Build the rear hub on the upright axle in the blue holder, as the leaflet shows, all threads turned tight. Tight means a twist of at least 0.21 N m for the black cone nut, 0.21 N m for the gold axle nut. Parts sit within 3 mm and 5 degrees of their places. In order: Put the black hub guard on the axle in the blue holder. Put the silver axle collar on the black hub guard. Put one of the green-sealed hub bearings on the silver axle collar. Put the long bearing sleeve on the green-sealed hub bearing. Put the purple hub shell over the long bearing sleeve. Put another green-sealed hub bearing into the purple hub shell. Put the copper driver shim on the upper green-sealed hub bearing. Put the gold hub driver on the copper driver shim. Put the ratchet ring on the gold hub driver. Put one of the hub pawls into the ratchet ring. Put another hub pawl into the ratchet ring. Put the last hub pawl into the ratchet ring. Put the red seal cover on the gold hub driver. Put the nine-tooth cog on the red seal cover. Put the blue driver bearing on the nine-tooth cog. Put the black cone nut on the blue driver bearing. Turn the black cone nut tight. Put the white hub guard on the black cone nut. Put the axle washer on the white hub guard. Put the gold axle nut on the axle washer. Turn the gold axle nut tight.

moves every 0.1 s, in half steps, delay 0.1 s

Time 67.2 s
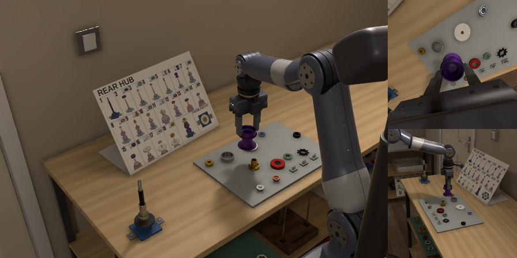C532 R529698554501600500587499549052e565612483

R423486430500476502500
R423480430498476502500
R425476432500478500500
R425470432500478500500
R427466432500478500500
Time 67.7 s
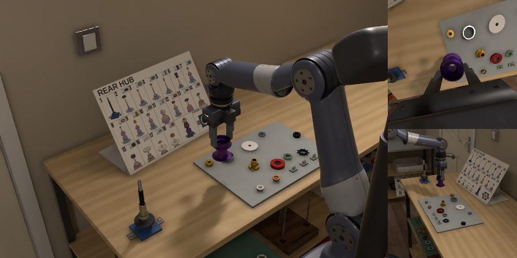C532 R507693535501600500575499567052e560610474

R428462434500480502500
R430456435498480502500
R430450437498480500500
R432450439500480500500
R434448441500480502500
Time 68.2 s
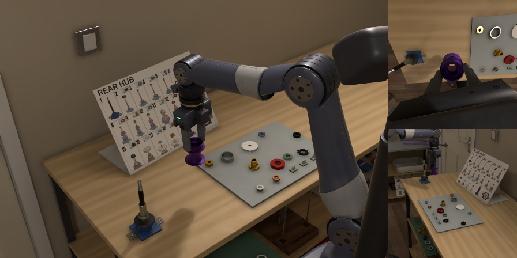C532 R486680515500600500559499581052e554610467

R434448439500480502500
R434448439500480500500
R432450439500480500500
R432454439498480500500
R430460437498478500500
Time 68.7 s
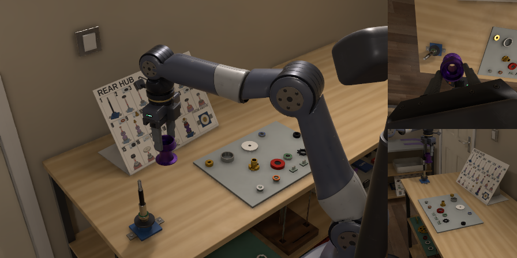C532 R468667500501600500544499590052e544613464

R430478437500478502500
R436500439500480502500
R460526462500488500500
R486540484
R500528498
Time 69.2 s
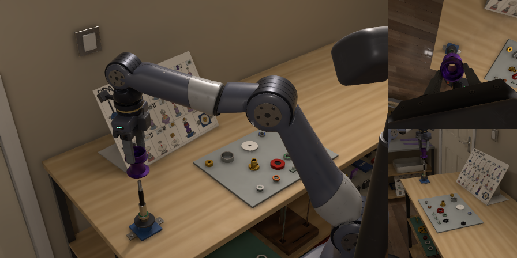C532 R455671488501600500531499595052e534619462

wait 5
R504498500
hold
hold
R504498500
hold
R504500500
R502514500
